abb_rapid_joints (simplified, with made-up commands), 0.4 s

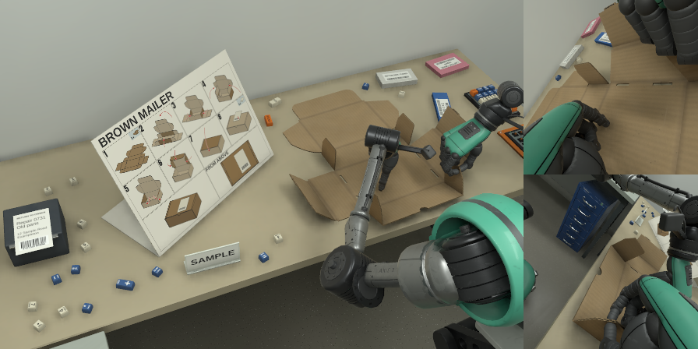R joints 49 52 -49 111 89 -71 -42, 426 -112 61, 0 1 -100, 5 100 1, 0, tips 18 37 106, 19 51 108, 7 43 71, -10 40 63, -21 39 57. L joints 45 20 -44 94 40 -70 0, 535 4 16, 0 0 -100, -71 71 0, 56, tips 13 0 125, 15 -97 126, 6 -44 72, -10 -41 64, -22 -40 58. Torso joints 231. Base. Camera -315 752 1089, 64 -31 -70, -43 -90 0
T_ROB_R: MoveAbsJ [49.3,51.9,-48.6,111.3,88.8,-70.8,-42.4], v10, fine, tool0;
T_ROB_R: g_MoveTo 0.0;
T_ROB_R: Set_thumb [17.8,37.5,105.8];
T_ROB_R: Set_index [19.3,51.2,107.9];
T_ROB_R: Set_middle [6.6,43.4,71.0];
T_ROB_R: Set_ring [-9.6,40.1,63.0];
T_ROB_R: Set_little [-21.1,39.2,56.9];
T_ROB_L: MoveAbsJ [44.9,20.4,-44.3,94.4,40.3,-70.1,0.4], v10, fine, tool0;
T_ROB_L: g_MoveTo 55.6;
T_ROB_L: Set_thumb [13.3,0.4,124.9];
T_ROB_L: Set_index [14.7,-97.0,126.0];
T_ROB_L: Set_middle [6.2,-43.5,71.8];
T_ROB_L: Set_ring [-10.0,-40.9,63.8];
T_ROB_L: Set_little [-21.7,-39.5,57.6];
Set_torso [231.2];
Set_base [0.0,0.0,0.0];

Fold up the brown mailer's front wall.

T_ROB_R: MoveAbsJ [55.5,45.2,-50.2,99.1,89.6,-73.8,-47.1], v150, fine, tool0;
T_ROB_R: Set_thumb [21.7,61.4,88.8];
T_ROB_R: Set_index [25.2,28.2,87.9];
T_ROB_R: Set_middle [6.6,43.4,66.1];
T_ROB_R: Set_ring [-9.6,40.1,58.5];
T_ROB_R: Set_little [-20.7,39.6,53.7];
T_ROB_L: MoveAbsJ [42.7,21.3,-44.4,93.8,40.1,-66.8,-0.7], v40, fine, tool0;
T_ROB_L: g_MoveTo 59.7;
T_ROB_L: Set_thumb [14.5,3.8,124.7];
T_ROB_L: Set_index [14.8,-97.6,125.9];
T_ROB_L: Set_middle [6.2,-43.5,72.5];
T_ROB_L: Set_ring [-10.0,-40.9,64.0];
T_ROB_L: Set_little [-21.1,-39.5,58.1];
